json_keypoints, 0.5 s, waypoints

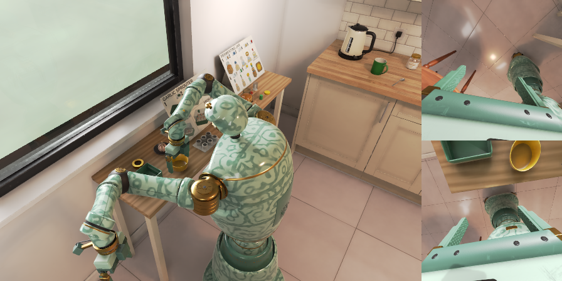R 343 64 1015, 0 0 -100, 0 -100 0, 110. L 194 572 1051, -19 3 -98, 40 -91 -11, 110. Base. Camera -282 815 1983, 39 -64 -66, -85 -52 0
{"right": {"points": [342.6, 63.0, 1135.3, 343.0, 128.5, 1015.6, 342.7, -1.5, 1015.0]}, "left": {"points": [216.4, 568.2, 1169.0, 220.2, 513.3, 1044.2, 168.0, 631.5, 1058.2]}, "base": [0.0, 0.0, 0.000]}

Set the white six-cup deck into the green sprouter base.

{"right": {"points": [342.6, 62.9, 1135.2, 343.0, 128.5, 1015.5, 342.7, -1.5, 1014.9]}, "left": {"points": [197.5, 532.1, 1223.4, 193.1, 514.7, 1088.1, 86.4, 558.0, 1148.4]}}
